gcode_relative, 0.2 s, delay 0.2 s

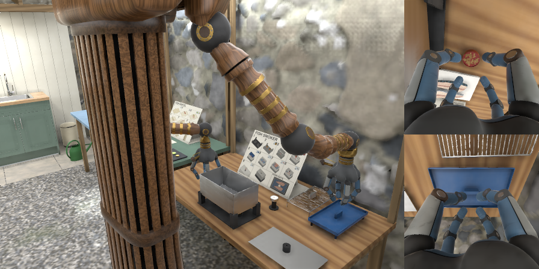R 655 -476 128, 0 0 -100, 63 -77 0, 39, tips 0 -30 179, 29 0 178, 0 29 178, -29 0 179. L 433 197 84, 0 0 -100, -81 58 0, 74, tips 0 47 179, 46 0 179, 0 -47 179, -46 0 179. Base. Camera -583 -957 862, 62 72 -32, 75 -66 -4

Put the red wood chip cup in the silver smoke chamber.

T1 G91 G1 X0.0 Y0.0 Z0.0 A0.0 B0.0 C0.0 S39.5
T2 G91 G1 X-0.3 Y-0.8 Z-23.0 A0.0 B0.0 C0.0 S74.5
